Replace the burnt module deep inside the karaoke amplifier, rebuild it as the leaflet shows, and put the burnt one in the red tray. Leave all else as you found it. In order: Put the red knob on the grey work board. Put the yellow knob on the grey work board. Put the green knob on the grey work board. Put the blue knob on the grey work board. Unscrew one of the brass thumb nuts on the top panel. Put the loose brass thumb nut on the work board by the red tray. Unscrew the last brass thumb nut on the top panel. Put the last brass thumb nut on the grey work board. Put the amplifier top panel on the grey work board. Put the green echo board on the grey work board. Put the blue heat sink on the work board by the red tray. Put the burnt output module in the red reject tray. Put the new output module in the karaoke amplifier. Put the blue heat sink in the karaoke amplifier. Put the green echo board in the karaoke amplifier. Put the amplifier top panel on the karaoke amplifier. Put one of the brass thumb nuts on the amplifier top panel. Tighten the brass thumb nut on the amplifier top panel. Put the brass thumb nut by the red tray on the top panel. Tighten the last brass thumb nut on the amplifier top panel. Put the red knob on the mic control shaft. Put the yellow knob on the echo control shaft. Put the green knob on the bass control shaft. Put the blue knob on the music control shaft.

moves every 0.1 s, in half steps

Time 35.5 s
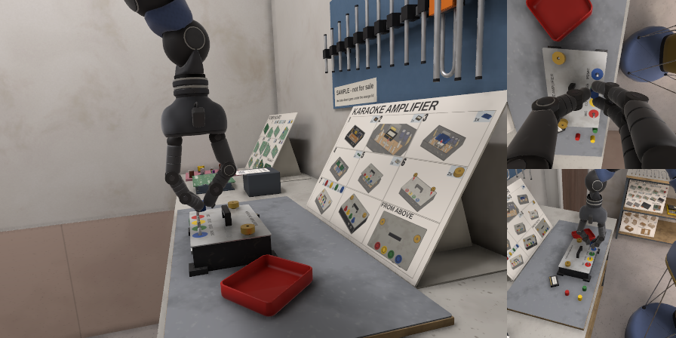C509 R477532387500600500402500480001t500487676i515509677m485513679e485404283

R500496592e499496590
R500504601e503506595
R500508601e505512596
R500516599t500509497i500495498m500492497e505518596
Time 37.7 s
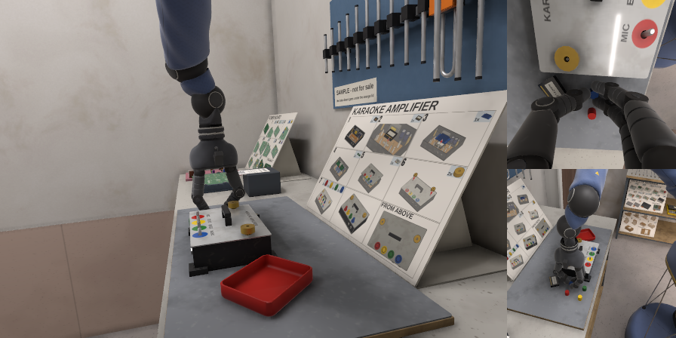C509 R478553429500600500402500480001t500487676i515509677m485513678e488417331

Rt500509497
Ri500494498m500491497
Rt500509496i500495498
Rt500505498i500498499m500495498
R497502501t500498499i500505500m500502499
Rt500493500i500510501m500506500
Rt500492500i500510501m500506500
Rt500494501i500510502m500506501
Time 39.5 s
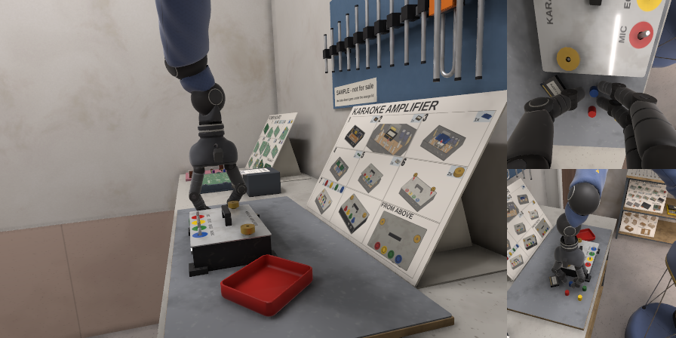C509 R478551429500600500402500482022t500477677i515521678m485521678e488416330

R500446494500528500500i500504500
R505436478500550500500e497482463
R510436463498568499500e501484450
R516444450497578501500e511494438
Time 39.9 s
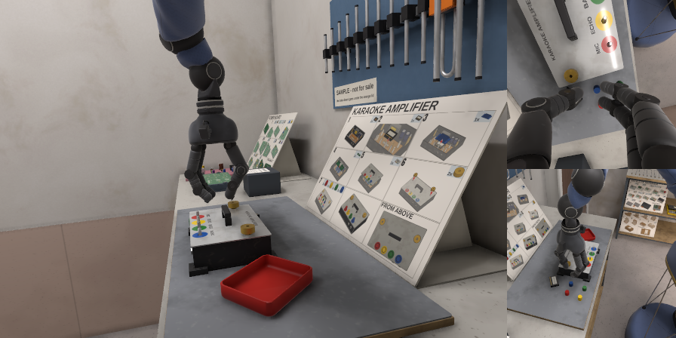C509 R480537423500600501403500524027t500474677i515524678m485524678e488412321

R516458442499582502500e517502434
R519470441500582500500e517508434
R519476441498582499500e517512438
R517482438497582501500e519516441
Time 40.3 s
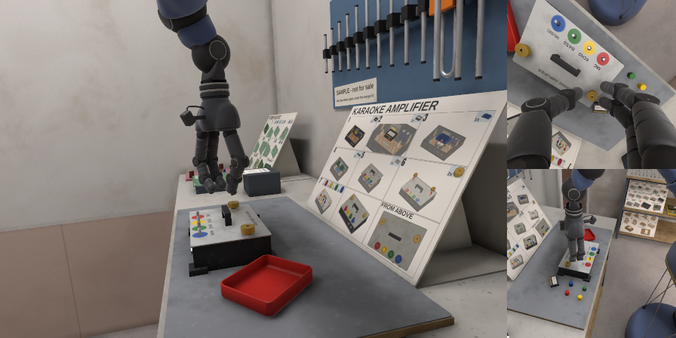C509 R485531409500600501436500577027t500474677i515524678m485524678e491413306

R517486438497582501500e517516438
R517490438498582499500e515518438
R519490439498582499500e515518438
R518494436499582502500e514520435
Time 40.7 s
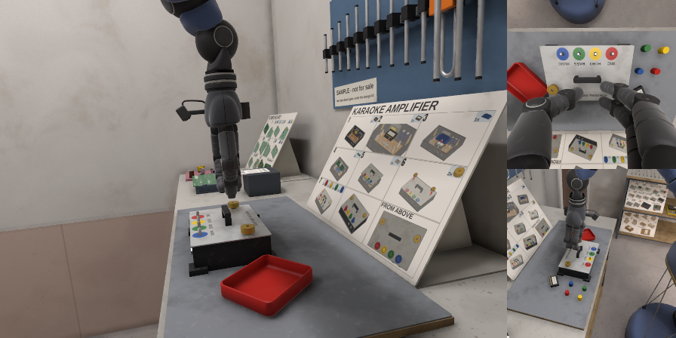C509 R489530397500600500487500599027t500474677i515524678m485524678e494416291

R520496435499582502500e507516433
R522500431498582499500e489494436
R520502431498578499500e489496436
R515510440498564499500e502514442
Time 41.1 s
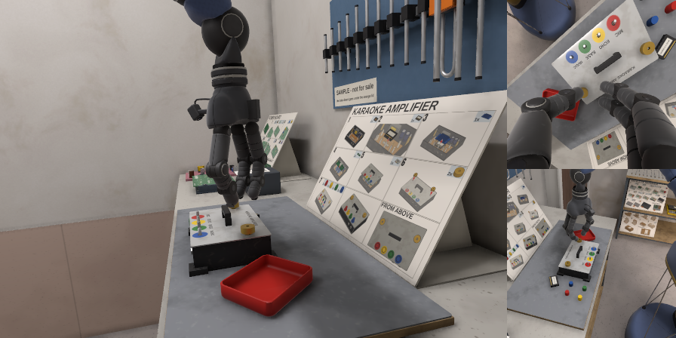C509 R494530380500600500553500585027t500474677i515524678m485524678e494417275

R513520452500548500500e510526455
R509522471500532500500
R502520488498520499500
R499514497
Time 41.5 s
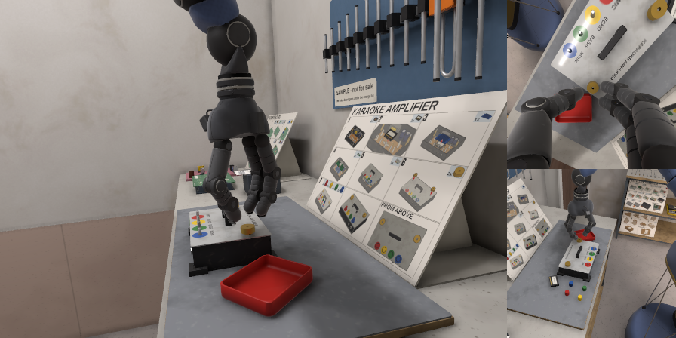C509 R496536374500600500570500571027t500474677i515524678m485524678e496421269

R497506501500502500500
hold
hold
hold
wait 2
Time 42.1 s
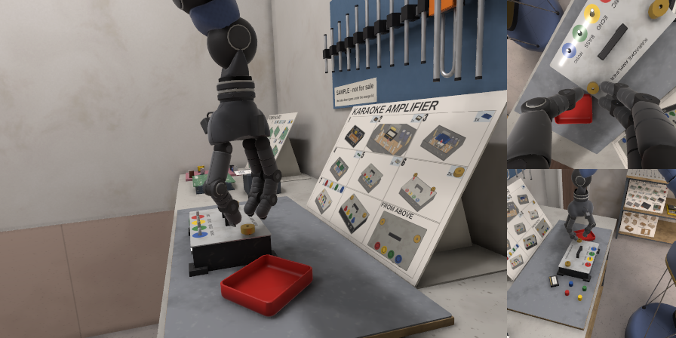C509 R496536374500600500570500571027t500474677i515524678m485524678e496422269

R497504501
R495510503
R495514503
R497516501t500504500i500496500m500496500
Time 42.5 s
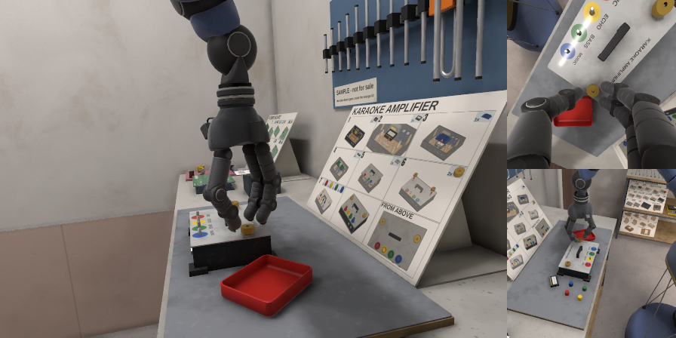C509 R496538375500600500570500571027t500474677i515524678m485524678e497423270

R497514501t500505500m500495500
R497508501t500505500i500495500m500495500
R497502501t500505500i500495500m500495500
Rt500505500i500495500m500495500
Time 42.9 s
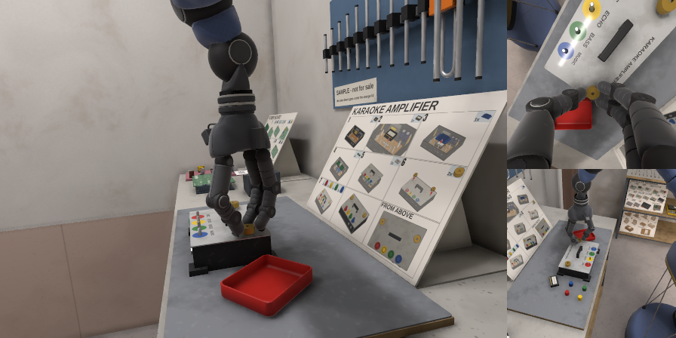C509 R496541375500600500570500571016t500480677i515519678m485519678e498425270

Rt500499500i500495500m500495500
Rt500501500i500499500m500499500
Rt500505498i500498499m500497498
R496500499t500509497i500496498m500495498
R496498499500494500500t500508497
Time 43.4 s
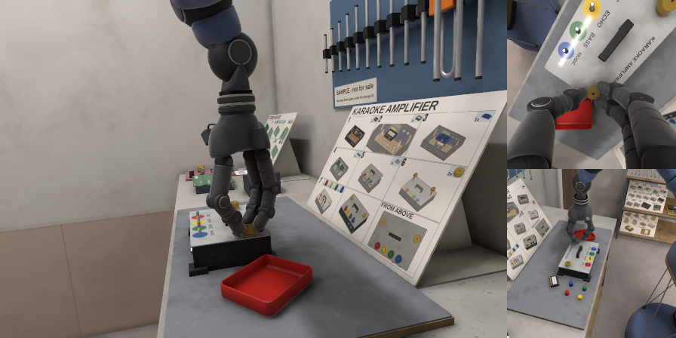C509 R496541375500600500570500571013t500482676i515517678m485517678e498425270

R498498499500460500500e494492500
R500498500498424499500i500495498m500494498
R500498500499410497500t500507498i500494498
R500500500500408500500t500508497m500493497e494492498
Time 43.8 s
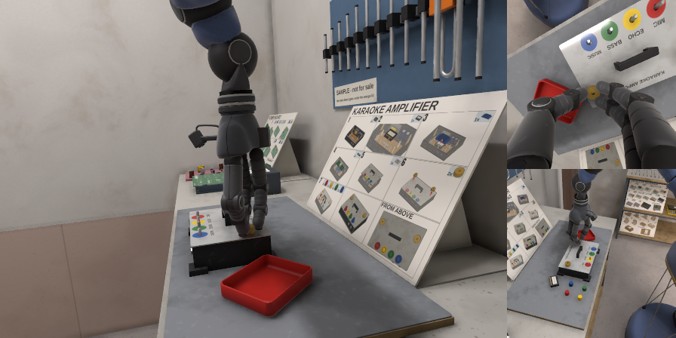C509 R496541374500600500521500598012t500482676i515517678m485516678e497422271

R500498500500408500500i500494498
R499498502500408500500e493488502
R499498502500408500500i500493498m500494498
R499498502501408498500e493488502
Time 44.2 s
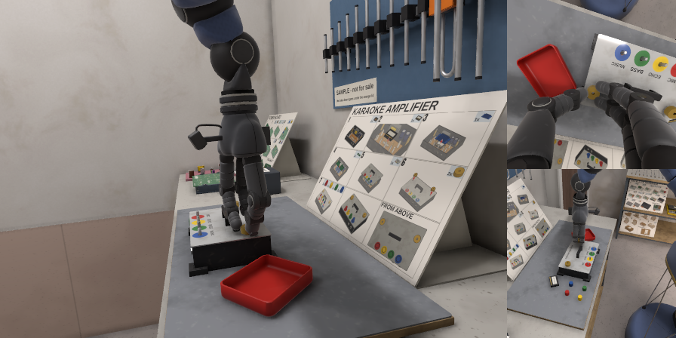C509 R497541374500600500452500588011t500483676i515516678m485516678e495419271

R499500502501408498500
R499498502500408500500e492490504
R499498504500408500500
R499500504500408500500e492488506
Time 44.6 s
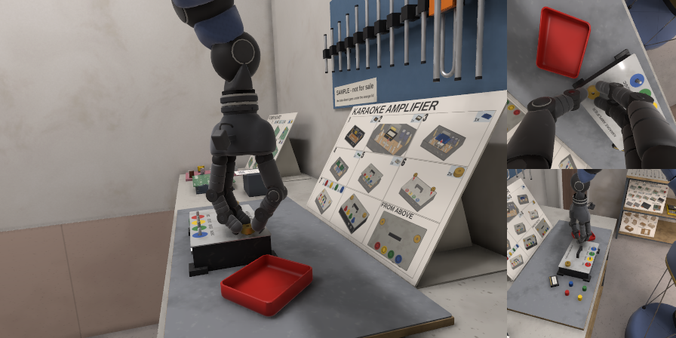C509 R497541375500600500406500535011t500483676i515516678m485515678e492416272

R499500504500406500500
R499498504501406498500
R499498504501408498500e492488506
R497500503501408498500
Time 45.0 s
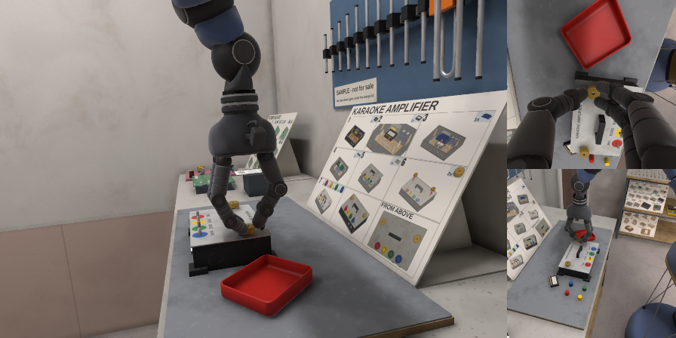C509 R497541375500600500404500474011t500483676i515516678m485516678e490412274

R497500503500406500500e489486507
R497500503500404500500
R497500503501402498500e489486509
R495500503501402498500
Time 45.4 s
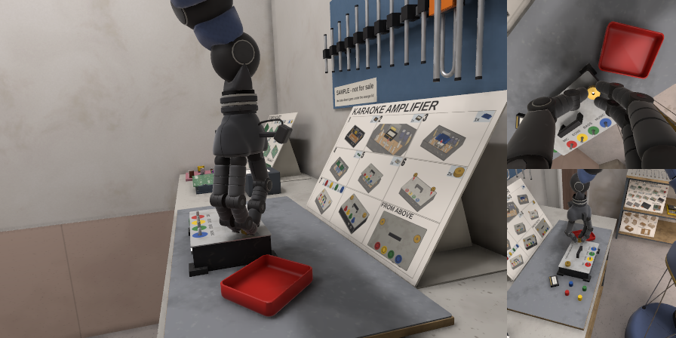C509 R497541376500600500455500411011t500483676i515516678m485516678e487408276

R495500503500404500500e491486508
R495500503500404500500
R495500503500404500500e487486507
R496500501500402500500
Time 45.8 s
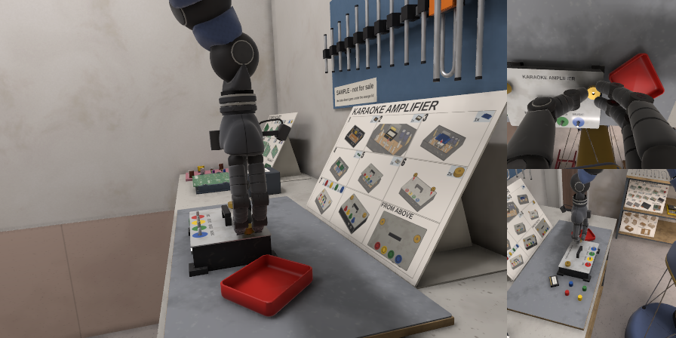C509 R496541376500600500527500404011t500483676i515516678m485516678e484405278

R496500501501402498500e487486507
R496500501501404498500
R496500499500404500500e487486507
R496500499500404500500t500505498i500495498m500496499
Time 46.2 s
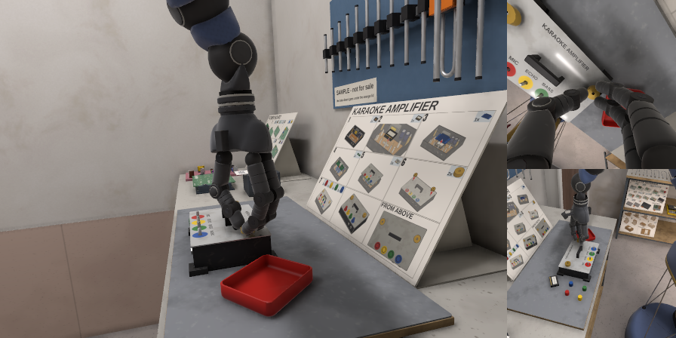C509 R496541376500600500580500440011t500483676i515516678m485516678e480400280

R496500499500404500500t500502499i500498499m500499499e487486507
R496500499500410500500t500499500i500501500m500501500
Rt500498500i500502500m500502500e508506496
R497500501500506500500t500497500i500503500m500503500e531534481
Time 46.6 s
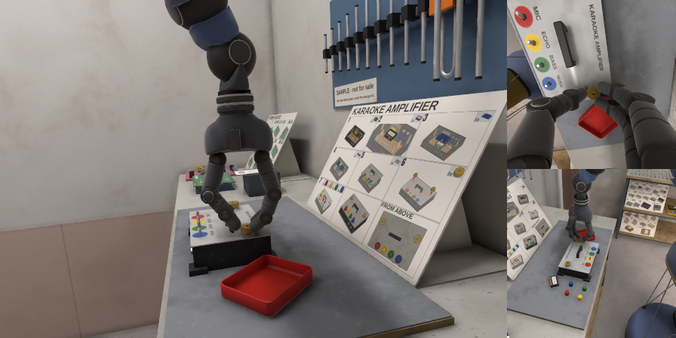C509 R496541375500600500600500493015t500481676i515518678m485517678e478398281

R499500504500550500500t500496500i500504500m500504500e561570465
R499500504500580500500m500504500e563574467
R499498502500592500500m500503500
R497496503500594500500
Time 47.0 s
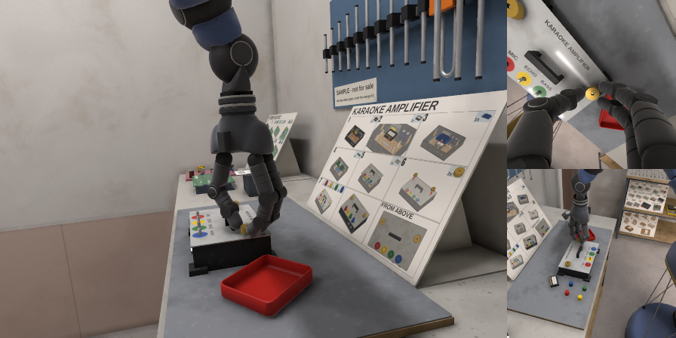C509 R496541375500600500578500438022t500477676i515522678m485522678e489410275

R496496505500594500500t500499500i500501500e516520495
R499498502500594500500
R501498503500592500500
R502498501500592500500e512518495
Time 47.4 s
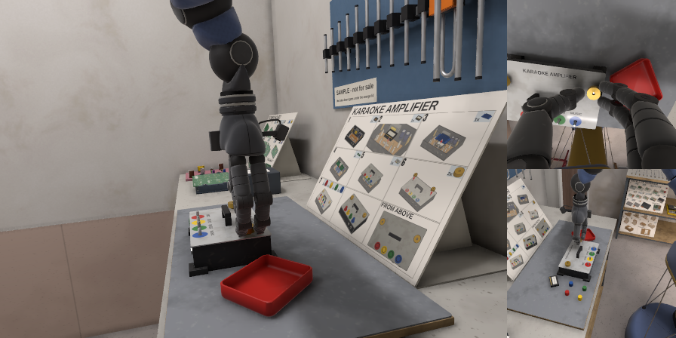C509 R497541376500600500518500402023t500477676i515522678m485522678e492415273

R500498500500592500500
R499498502500592500500e512518495
R500498500500592500500
R500496500500592500500e512518495
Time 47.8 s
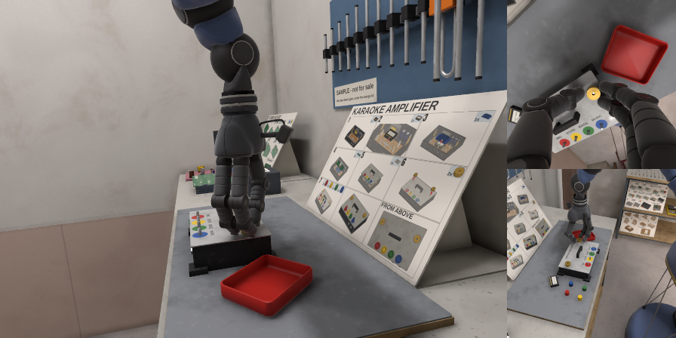C509 R497541376500600500457500410023t500477676i515523678m485522678e494418272

R500498500500592500500
R499498497500594500500e510518495
R499498497500594500500
R498496499500592500500e509516497
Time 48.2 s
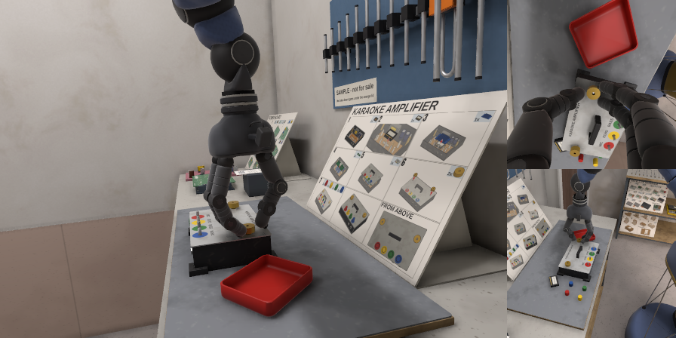C509 R497541375500600501405501469023t500477676i515523678m485522678e496421271

R498498499499592502500
R498498499499592502500e510518495
R497498497500592500500
R497496497498592499500e508514494
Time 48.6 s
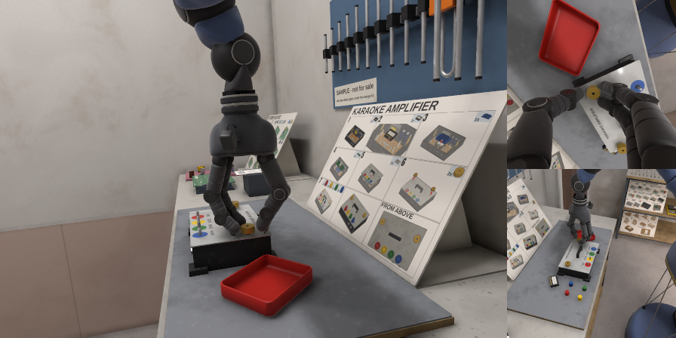C509 R497541375500600500405500530023t500477676i515523678m485522678e498424270

R496498499500592500500
R496498501500592500500e509516497
R494498498500594500500
R494498500500594500500e508514496
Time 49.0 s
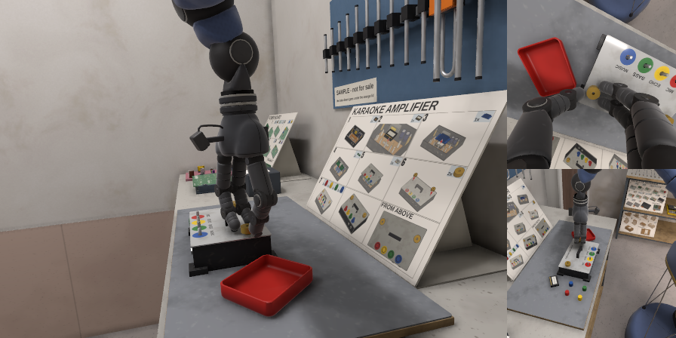C509 R497541374500600500448500585023t500477676i515523678m485522678e499427269

R496498501499592502500
R496496501499592502500e509516497
R496498501500592500500
R493498502500592500500t500504500i500495500m500496500e507514498
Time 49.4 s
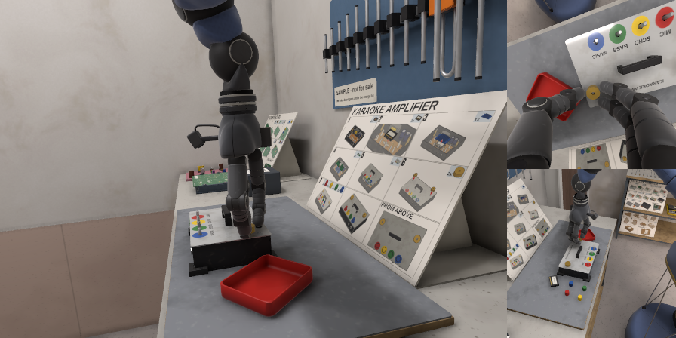C509 R496541374500600500517500599023t500477676i515523678m485522678e501430269

R495498503500592500500
R495496503500588500500t500504500i500495500
R496498501500556500500t500499500i500495500m500496500e505510497
R498498499500520500500i500495500m500501500
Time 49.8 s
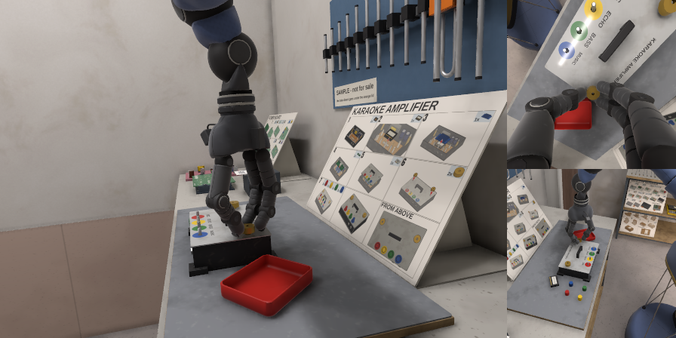C509 R496541375500600500569500572016t500480676i515517678m485519678e502432269

Rt500502500i500499500m500499500
Rt500506499i500497498m500497499
Rt500509497i500494497m500494498
R498498499500486500500t500505498i500495498m500496499
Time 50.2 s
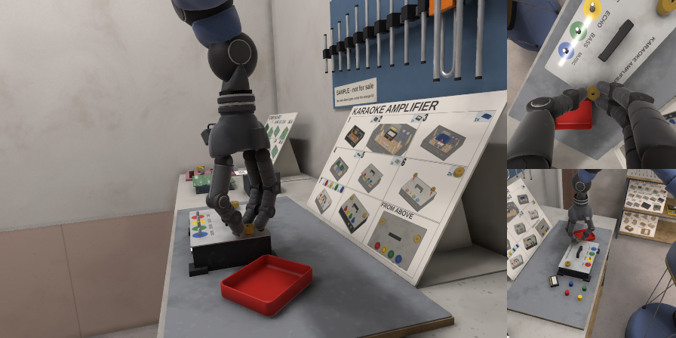C509 R496541375500600500570500571014t500482676i515517678m485518678e502432269

R498498499500448500500t500505498m500496499
R500498500500418500500i500495498e496492501
R500498500499410497500t500506498i500494498
R500498500501408498500m500496498e494490500
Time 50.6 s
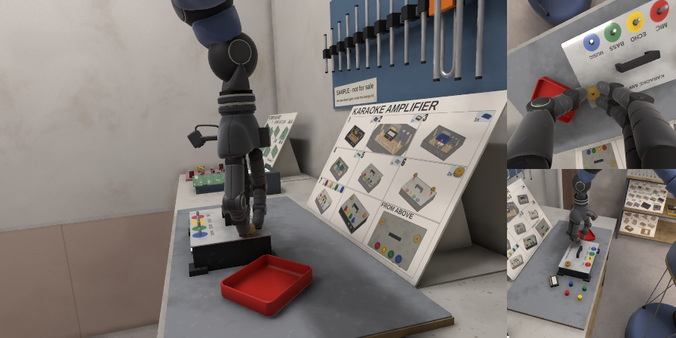C509 R496541374500600500516500599013t500482676i515517678m485517678e501430269

R500498500500408500500
R500498500500408500500
R501498503500406500500e494492505
R501498503501406498500
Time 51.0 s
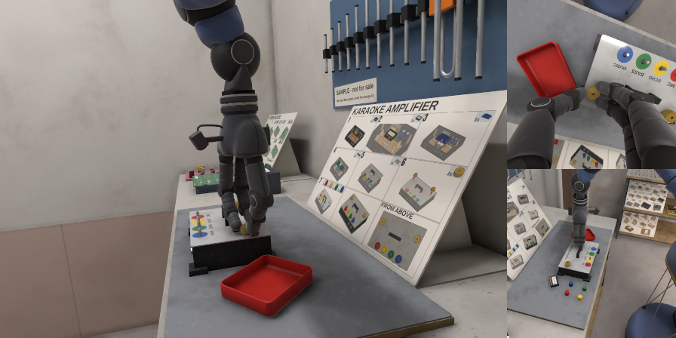C509 R497541374499600500447500585013t500482676i515517678m485517677e500427269

R499498502501408498500e493488502
R499498502500408500500
R501498504498408499500
R499498504501408498500e492490504
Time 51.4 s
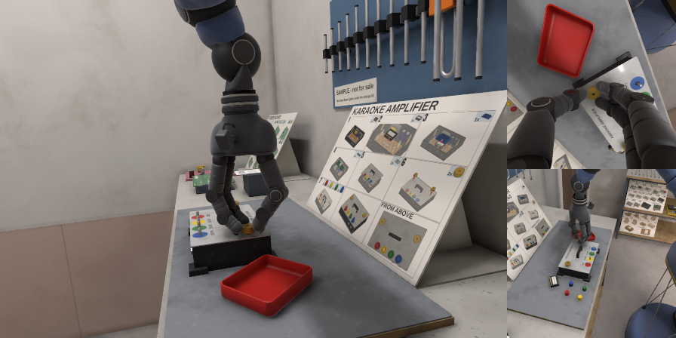C509 R497541375500600499405500530013t500482676i515517678m485517677e498425271

R499498504501408498500
R499498504501408498500e493490502
R499498504500408500500
R496498505500408500500e493488502
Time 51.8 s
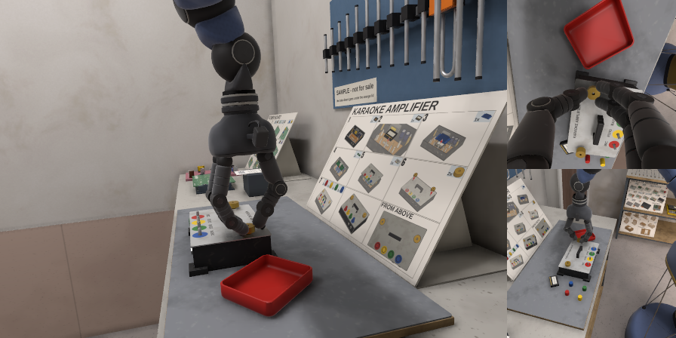C509 R497541375500600500405500469012t500482676i515517678m485517677e496422271

R496498505500408500500
R497498503501408498500e493488502
R495498503501408498500
R495498503500406500500e493490502
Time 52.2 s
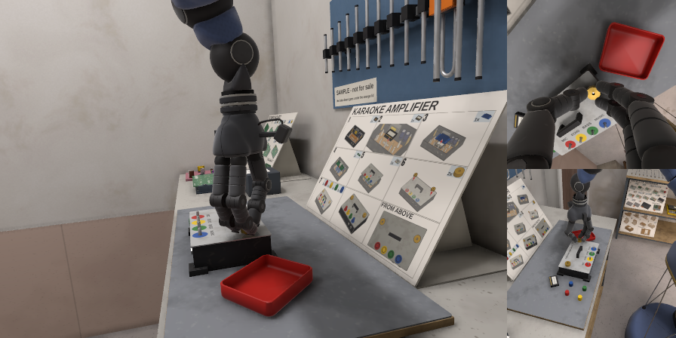C509 R497541376500600500457500410012t500482676i515517678m485517677e494418273

R495500503500404500500
R495498503500404500500e491488501
R496498501500406500500
R494498500500408500500e491488501
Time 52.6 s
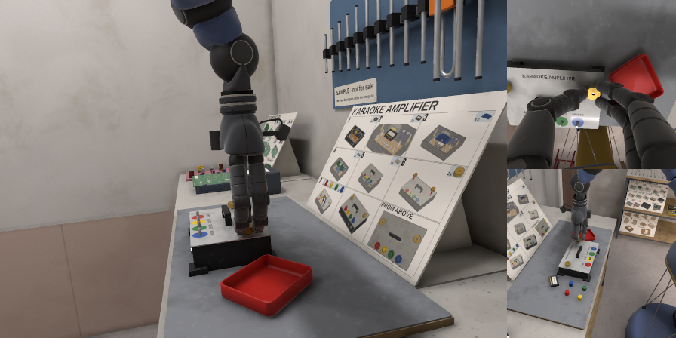C509 R496541376500600500528500404012t500482676i515517678m485517677e492415274

R494498500500408500500
R494498500500408500500e493488502
R496500499500408500500
R496500499500408500500m500497499e489486501
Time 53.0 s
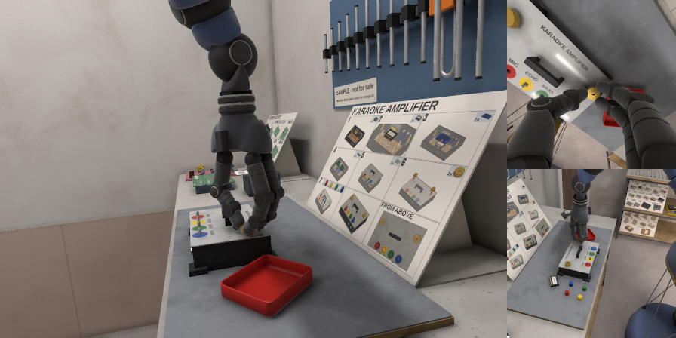C509 R496541376500600500579500438012t500482676i515517678m485517677e489411275

R496498499500408500500t500502499i500498499m500499500
R496498499500408500500t500499500i500501500m500501500
R496500499500442500500t500498500i500502500m500502500
R497500501500494500500t500497500i500503500m500503500e521526488
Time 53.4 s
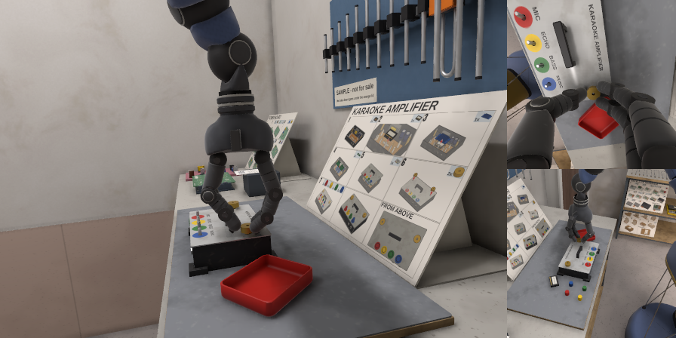C509 R496541375500600500600500494016t500480676i515519678m485519677e487409276

R497498501500542500500i500503500m500503500e530540484
R499498502500576500500t500498500m500503500
R499498504500590500500i500502500m500501500
R499498504500592500500t500498500i500502500e514518496
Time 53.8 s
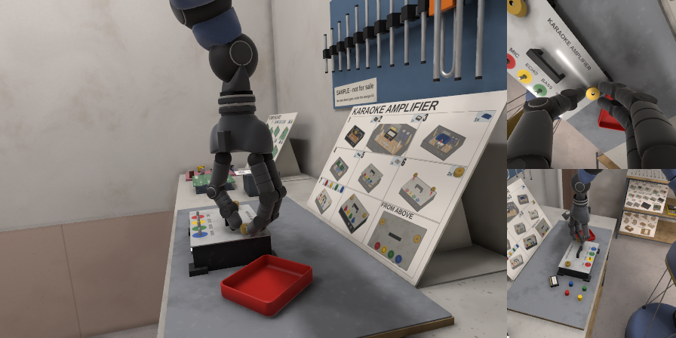C509 R496541376499600500580501441021t500478676i515521678m485521677e492415273

R499496504500592500500m500500501
R499496502500592500500m500501501
R499498502500592500500t500499501e512518495
R499498502500594500500
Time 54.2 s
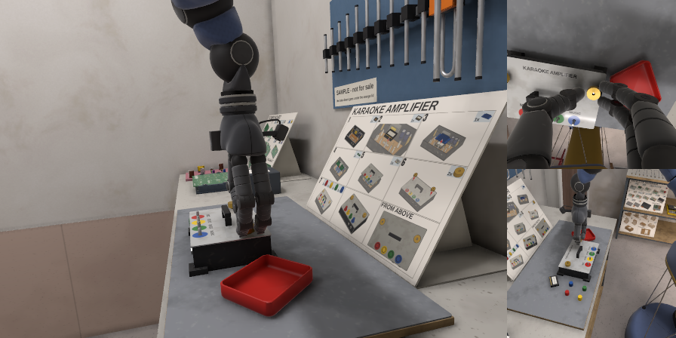C509 R496541376500600501522501402024t500476676i515522678m485522678e494418272

R500498500498594499500e509516497
R502498501500592500500
R499496502500592500500e510516495
R500498500500592500500
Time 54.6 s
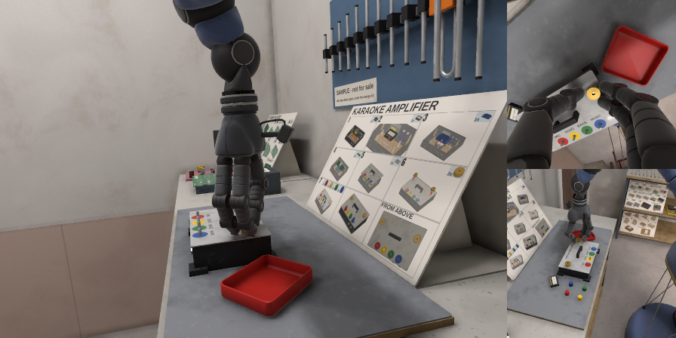C509 R497541376500600500452500412024t500476677i515523678m485522678e496422271

R500498500498590499500e509512499
R501498498498590499500e500498500
R498496499500590500500
R496496499500590500500e506512494
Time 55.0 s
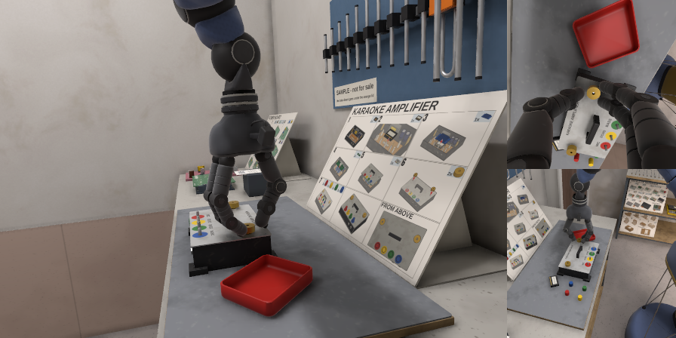C509 R497541375500600500407500463024t500476677i515523678m485522678e497423271

R499500497500592500500
R499498497500592500500e508516494
R497498497500592500500
R496496499500594500500e508514494
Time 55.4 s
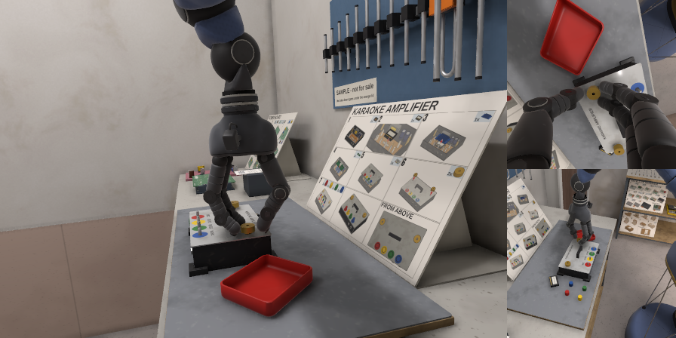C509 R497541375500600500406500533024t500476677i515523678m485522678e499425270

R496498499500594500500
R496498499500592500500
R496498499499592502500e508516496
R496498501499592502500
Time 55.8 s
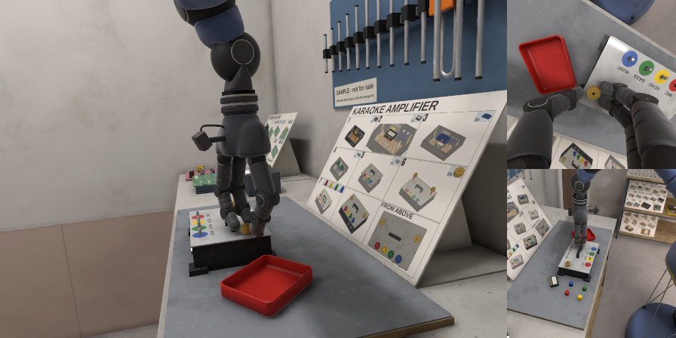C509 R497541374500600500451500587024t500476677i515523678m485522678e500428269

R494498500500592500500e507514498
R494498500500592500500
R494496500500592500500e507514498
R496498501500592500500t500504500i500497500m500497500
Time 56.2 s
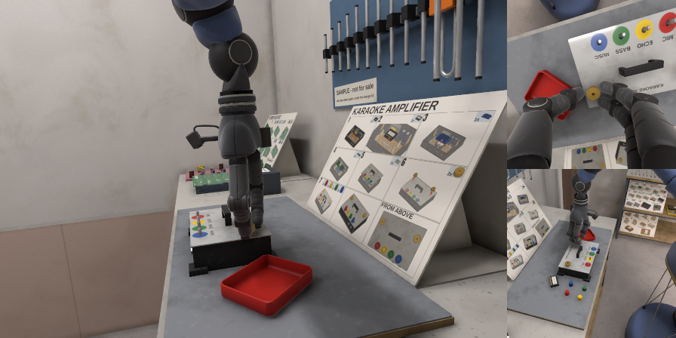C509 R496541374500600500520500598024t500476677i515522678m485522678e501431269

R495496503500592500500t500506500i500495500m500495500e507514498
R495498503500592500500t500506500i500495500
R495498503500568500500t500506500i500495500m500495500
R497498501500530500500t500502499i500499500m500499500
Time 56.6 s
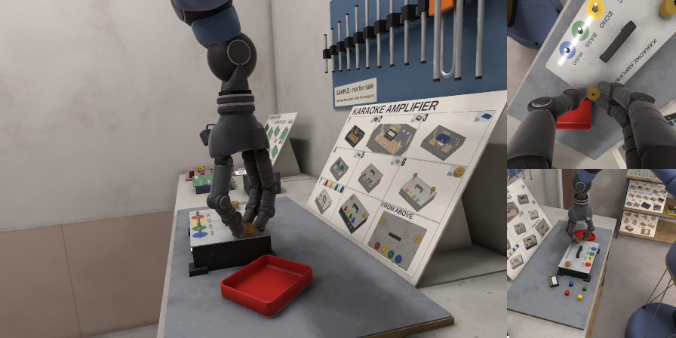C509 R496541375500600500568500573016t500481678i515518678m485519679e503433269

Rt500505498i500498499m500496499
Rt500508496i500496498m500494497
Rt500507497
R498498499500476500500t500508497m500494498e497496497
R500496500500438500500i500496499
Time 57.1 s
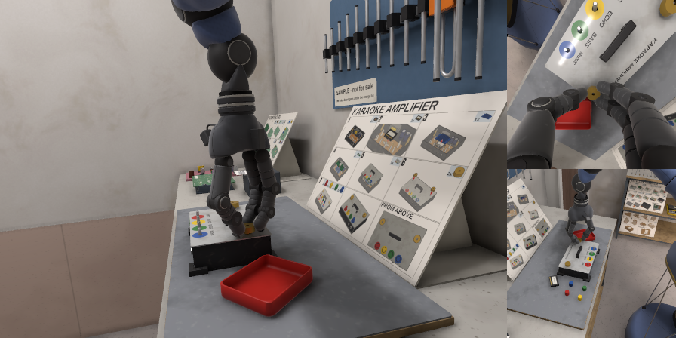C509 R496541374500600500565500576014t500481677i515518678m485518678e503433269

R500496500500414500500i500495499e496492499
R500498500500408500500t500509497i500494498m500494498
R500496500501406498500t500510497i500493498m500493498e494490498
R500498500501406498500
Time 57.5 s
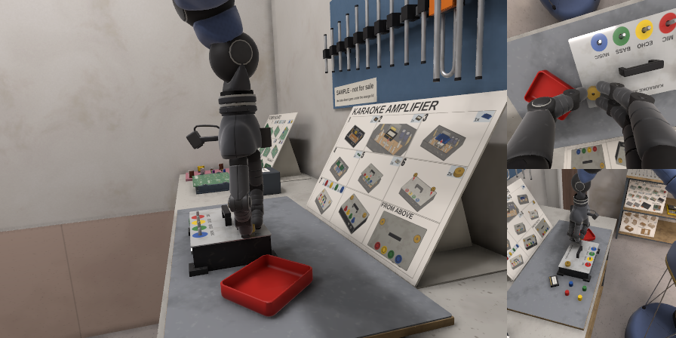C509 R496541374500600500511500599014t500482677i515517678m485518678e501430269

R501498503500408500500e495492503
R501498503498408499500
R499496502501408498500e492490504
R499498504500408500500
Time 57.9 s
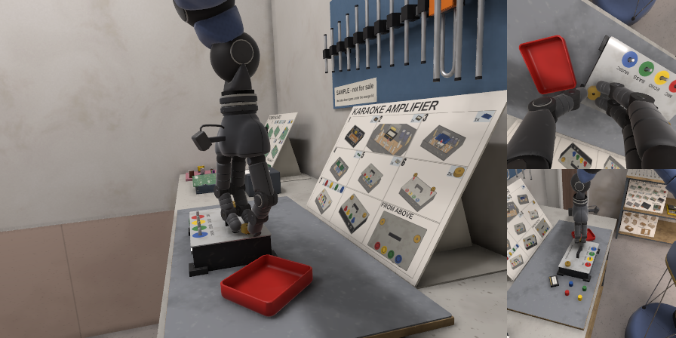C509 R497541374500600500436500577013t500482677i515517678m485517678e500428269

R499498504500408500500
R499498504501408498500e493490502
R499498504501408498500
R497498503500408500500e495490503
